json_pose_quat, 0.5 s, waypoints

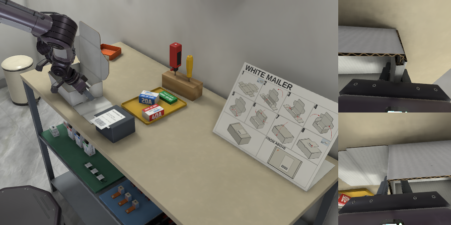R 482 -108 26, 50 0 -87, 1 100 0, 30. L 493 120 21, 41 9 -91, 2 99 11, 24. Base. Camera -86 -1375 886, 52 63 -58, 78 -63 1
{"right": {"position": [0.482, -0.108, 0.026], "rotation": [0.256, 0.003, 0.967, -0.001], "gripper": 0.030}, "left": {"position": [0.493, 0.120, 0.021], "rotation": [0.210, 0.022, 0.976, 0.050], "gripper": 0.024}, "base": [0.000, 0.000, 0.000]}

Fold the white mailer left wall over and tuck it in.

{"right": {"position": [0.489, -0.111, 0.023], "rotation": [0.256, 0.011, 0.967, -0.003], "gripper": 0.000}, "left": {"position": [0.493, 0.121, 0.016], "rotation": [0.224, 0.021, 0.973, 0.059]}}
